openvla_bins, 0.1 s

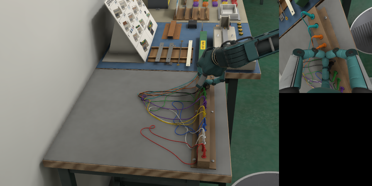R 232 -35 1223, -12 57 81, 39 78 -49, 3, tips 0 -10 137, 8 5 135, -9 5 136. Base. Camera 677, -6 -84 -54

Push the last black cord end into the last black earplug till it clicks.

128 128 128 128 128 128 0 128 128 128 128 128 128 128 128 128 128 128 128
